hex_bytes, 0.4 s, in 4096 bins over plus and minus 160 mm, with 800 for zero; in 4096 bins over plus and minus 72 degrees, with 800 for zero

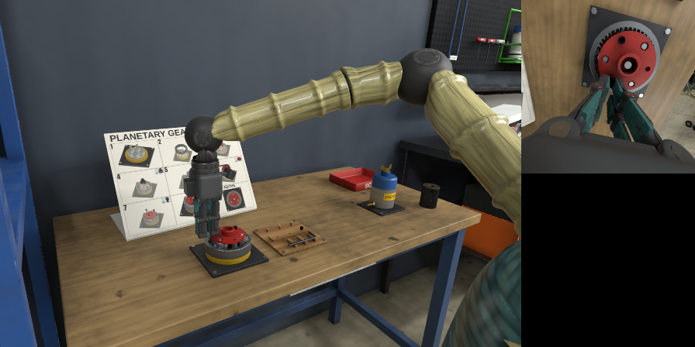R -119 393 775, 1 100 0, 46 0 -89, 9. Base. Camera 473, 1 31 95, 100 -3 0

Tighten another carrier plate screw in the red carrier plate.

8587447F58017FCD87FFF800800800
